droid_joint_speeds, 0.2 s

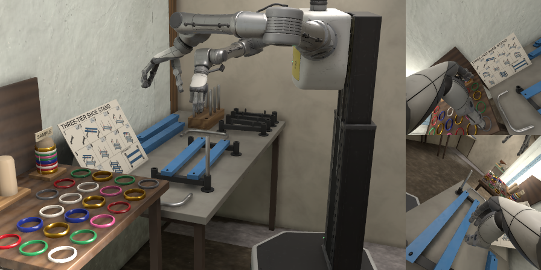R joints 40 63 -53 127 76 -54 -14, 507 -166 230, 1 0 -100, 20 98 0, 32, tips 15 27 134, 25 75 135, 6 75 135, -11 43 72. L joints 72 90 -67 109 -97 50 -151, 595 321 434, 7 -2 -100, -97 25 -7, 104, tips 9 10 133, 25 -112 135, 6 -113 135, -11 -113 131. Torso joints 742. Base. Camera 356 2009 809, 6 -95 -31, -100 -7 0

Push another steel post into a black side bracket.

[-0.33, 0.45, 0.23, -0.05, 0.04, 0.30, 0.13, 0.69, 0.000, 0.000, 0.000, 0.000, 0.000, 0.000, 0.000, 0.000, 0.000, 0.000, 0.000, 0.000, 0.00, 0.00, 0.00, 0.00, 0.00, 0.00, 0.00, 0.00, 0.000, 0.000, 0.000, 0.000, 0.000, 0.000, 0.000, 0.000, 0.000, 0.000, 0.000, 0.000, 0.000, 0.000, 0.000, 0.00]
